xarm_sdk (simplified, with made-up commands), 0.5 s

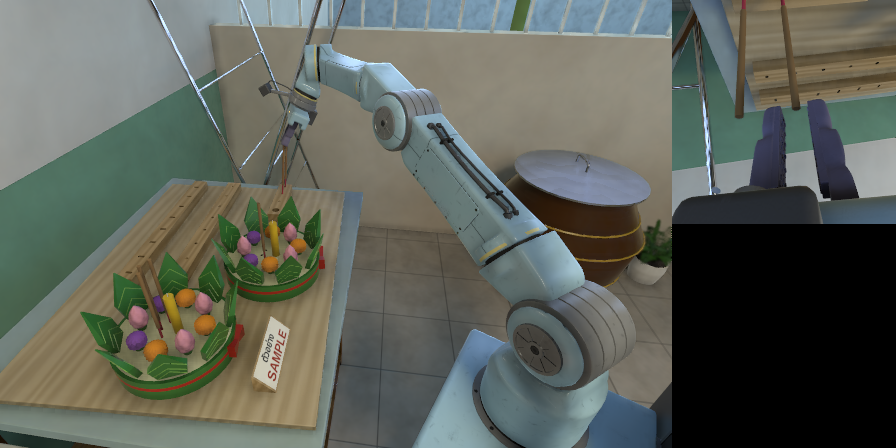R 744 -237 184, 30 35 -89, -67 74 6, 16. Base. Camera 121 448 547, 47 -68 -56, -82 -57 1
arm.set_servo_cartesian([744.2, -236.9, 184.0, 176.2, 27.3, -139.4])
arm.set_gripper_position(189)
base.move(0.0, 0.0, 0.0)

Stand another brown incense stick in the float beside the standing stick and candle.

arm.set_servo_cartesian([743.8, -229.6, 146.4, 176.1, 27.3, -139.4])
base.move(0.0, -0.1, 0.0)
